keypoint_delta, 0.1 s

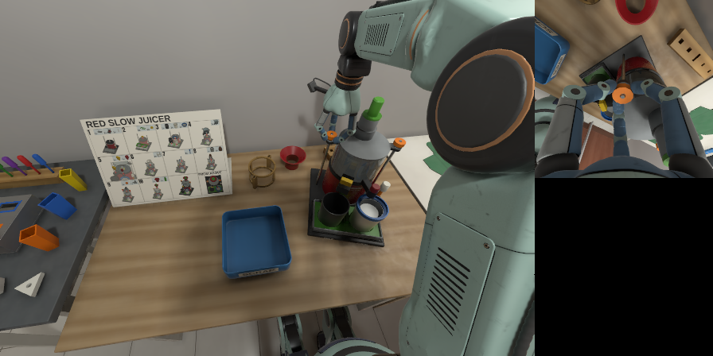R 187 392 480, 0 100 0, 94 0 33, 24, tips 0 -20 146, 15 11 145, -21 2 145. Base. Head -8 51. Camera 644, 0 78 63, 100 0 0

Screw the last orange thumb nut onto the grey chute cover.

R501500500512500510487500489t500512494i489491494m512495495 B500500500 E501500
